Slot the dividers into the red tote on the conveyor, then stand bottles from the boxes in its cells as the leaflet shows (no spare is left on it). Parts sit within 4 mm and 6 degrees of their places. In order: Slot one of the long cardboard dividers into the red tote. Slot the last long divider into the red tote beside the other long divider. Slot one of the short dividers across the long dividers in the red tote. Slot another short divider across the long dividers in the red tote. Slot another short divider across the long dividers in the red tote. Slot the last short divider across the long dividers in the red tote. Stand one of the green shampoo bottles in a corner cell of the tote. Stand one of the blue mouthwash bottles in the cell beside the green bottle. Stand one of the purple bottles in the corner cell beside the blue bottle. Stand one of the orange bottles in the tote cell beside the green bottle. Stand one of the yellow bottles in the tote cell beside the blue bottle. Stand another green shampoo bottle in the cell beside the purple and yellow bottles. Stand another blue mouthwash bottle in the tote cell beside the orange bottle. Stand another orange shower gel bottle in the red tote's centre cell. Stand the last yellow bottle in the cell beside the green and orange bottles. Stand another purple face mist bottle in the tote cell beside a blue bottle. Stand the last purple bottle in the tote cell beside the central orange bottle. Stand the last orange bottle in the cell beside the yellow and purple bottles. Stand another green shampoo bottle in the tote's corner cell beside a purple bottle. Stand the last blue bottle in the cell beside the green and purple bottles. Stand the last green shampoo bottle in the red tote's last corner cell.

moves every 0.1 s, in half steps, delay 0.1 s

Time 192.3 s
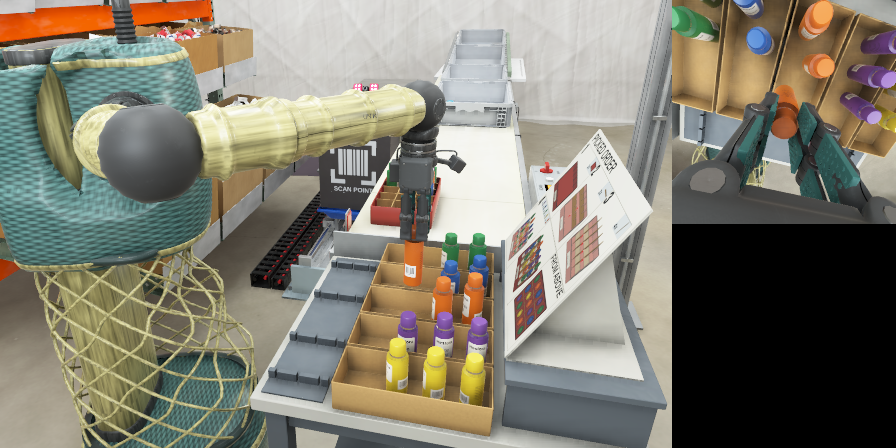C524 R536607480500600500474500403024e447545397

R512478607e569470549
R512488607e571474553
R515494607e569472558
R513496609e570474563
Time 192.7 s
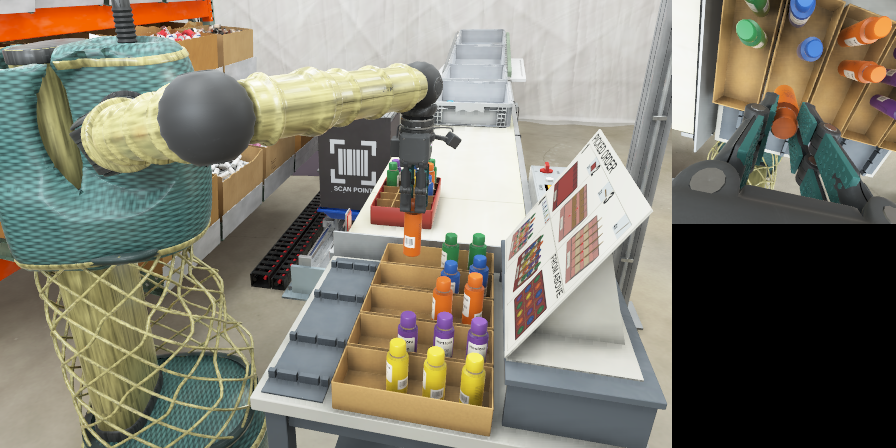C524 R539603503500600500474500403024e462538408

R515498610e570478566
R513500609e567480569
R513502609e565482573
R513500609e562484576
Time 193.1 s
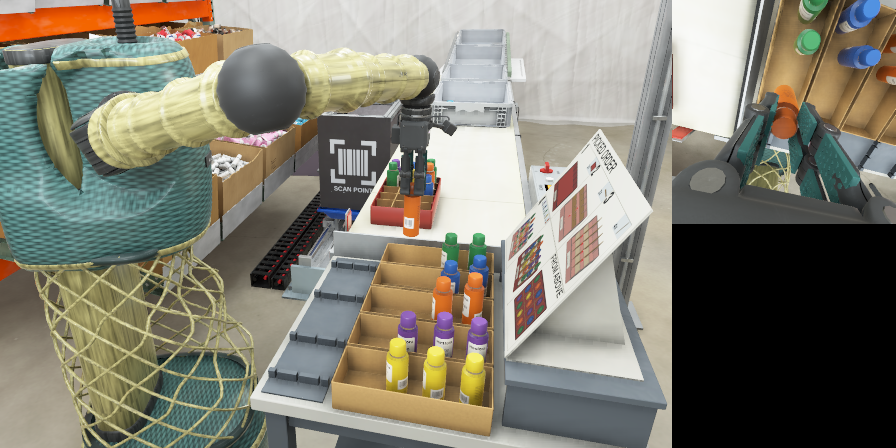C524 R541603523500600500474500403024e477532423

R513500609e561490578
R513502609e558492580
R513504609e555490586
R515502607e551490588
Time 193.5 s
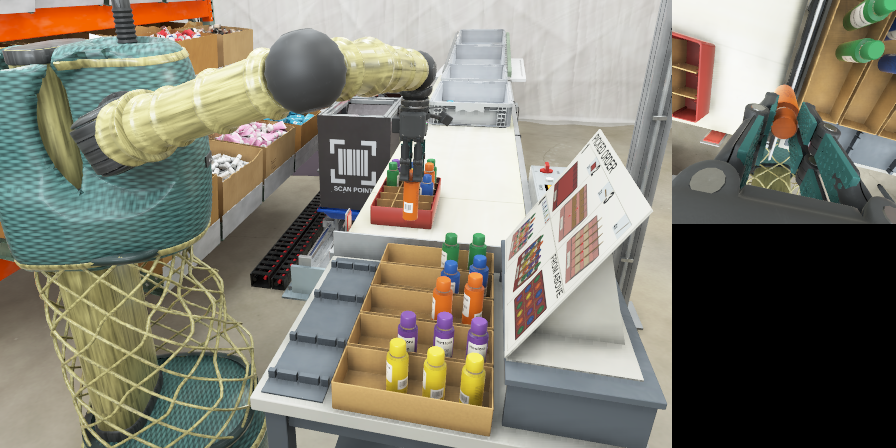C524 R544603547500600500474500403024e490530441

R513502609e548494590
R513502609e546498593
R515504607e541500592
R515506607e539502595
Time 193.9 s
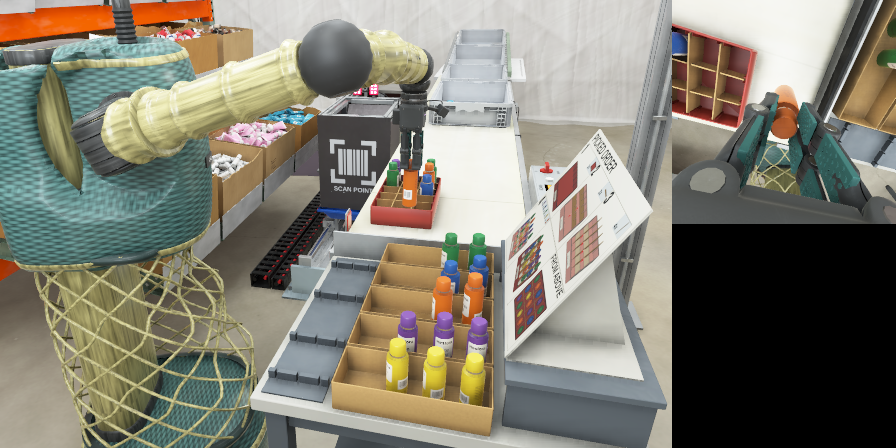C524 R546604571500600500474500403024e500528461

R512506607e534504596
R513506609e530506597
R515506607e527508600
R514508605e522508598
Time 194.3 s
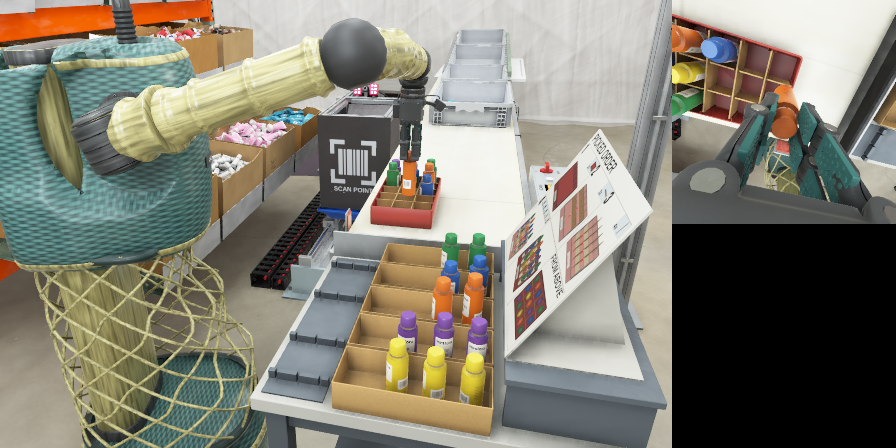C524 R549606594499600500474500403024e508529483

R513510600e519514595
R510512586e513514583
R510514572e509514568
R509514554e507514555
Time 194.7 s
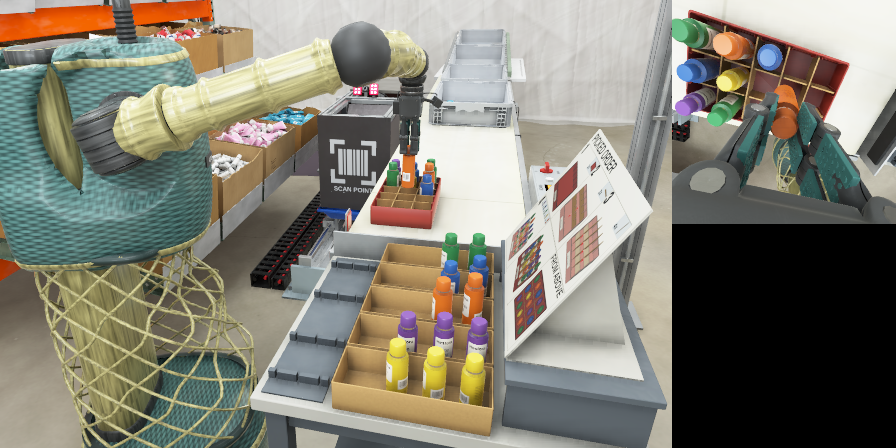C524 R551608618500600500474499403024e512531504

R507514541e504512541
R504512524e504510527
R501510513
R501506504
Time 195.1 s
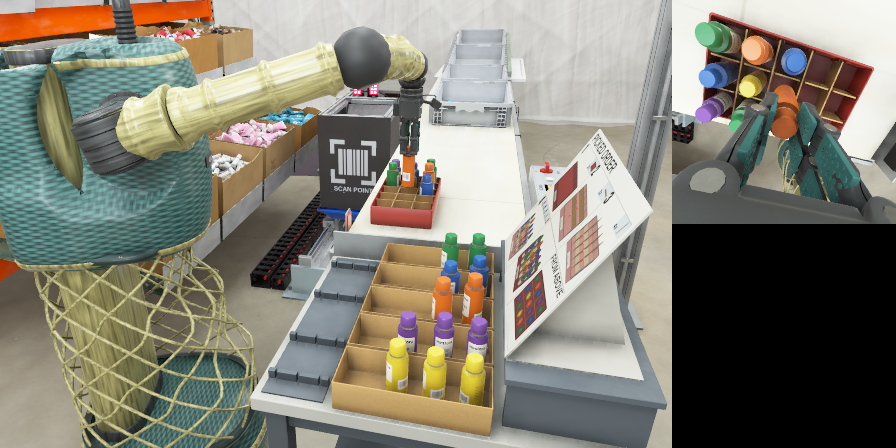C524 R552611625500600500474500403024e513534513

hold
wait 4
R499500499
hold
hold
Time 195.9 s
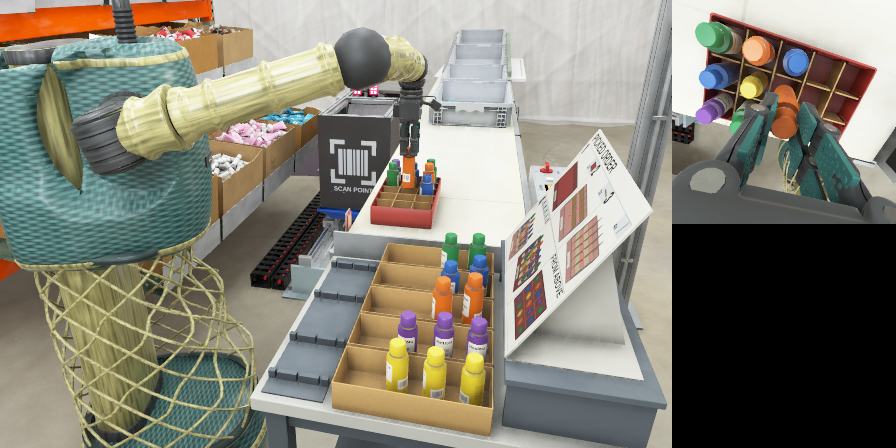C524 R552612626500600500474500403024e513535514

hold
R500512500
R500528500
R500546500e506524500
R500556500e508532503
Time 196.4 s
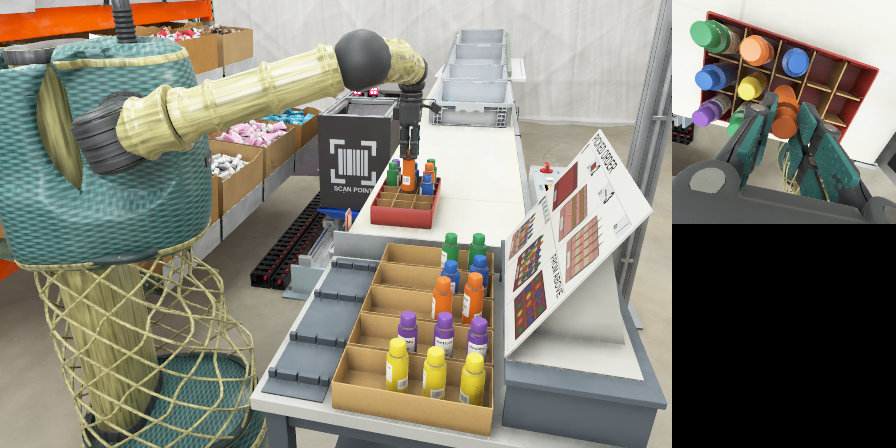C524 R552615626500600500474500403024e513536514

R499554499e507530501
R499544499e506522503
R500526500e503512503
R499512501500500500512e501506501
